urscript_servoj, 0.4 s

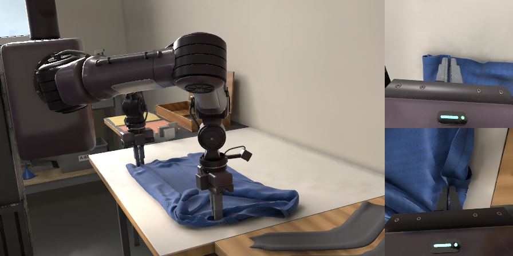R joints 101 47 -122 117 -65 -4 -25, 397 -195 837, 0 0 -100, 4 -100 0, 3. L joints 109 85 -129 124 -72 -10 39, 329 356 837, 0 0 -100, 100 4 0, 5. Torso joints 710. Base. Camera 11 -1168 1307, 32 92 -22, 94 -34 -8
servoj([1.7667, 0.8135, -2.1301, 2.0388, -1.1382, -0.0621, -0.4413]) # right
rq_move(249) # right
servoj([1.8956, 1.4843, -2.2515, 2.1593, -1.2551, -0.1769, 0.6742]) # left
rq_move(244) # left
set_torso([0.710])
set_base([0.000, 0.000, 0.0000])

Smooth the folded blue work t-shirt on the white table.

servoj([1.7675, 0.8206, -2.1325, 2.0377, -1.1379, -0.0624, -0.4496]) # right
rq_move(243) # right
servoj([1.8936, 1.4937, -2.2517, 2.1643, -1.2562, -0.1822, 0.6703]) # left
rq_move(239) # left
set_base([0.000, 0.000, 0.0001])
